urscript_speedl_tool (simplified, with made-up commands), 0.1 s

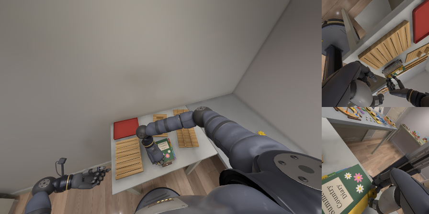R -15 701 216, 1 100 0, 65 0 -76, 17, tips 15 30 124, 25 63 126, 6 62 125, -10 40 64, -21 39 58. L -284 620 137, 93 -17 31, -16 -99 -6, 19, tips 15 -23 124, 15 -71 125, 7 -43 74, -10 -40 66, -21 -39 59. Base. Camera 772, 0 74 68, 100 0 0

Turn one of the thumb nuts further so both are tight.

right: speedl(in_tool([0.000, 0.000, 0.000, 0.00, 0.00, 0.87]), a=5)
right: rq_move(249)
right: set_thumb([0.000, 0.000, 0.000])
right: set_index([0.000, 0.000, 0.000])
right: set_middle([0.000, 0.000, 0.000])
right: set_ring([0.000, 0.000, -0.011])
right: set_little([0.000, 0.000, 0.000])
left: speedl(in_tool([0.000, 0.000, 0.000, 0.00, 0.00, 0.00]), a=5)
left: rq_move(205)
left: set_thumb([0.000, 0.000, 0.000])
left: set_index([0.000, 0.000, 0.000])
left: set_middle([0.000, 0.000, 0.000])
left: set_ring([0.000, 0.000, 0.000])
left: set_little([0.000, 0.000, 0.000])
set_base([0.000, 0.000, 0.00])
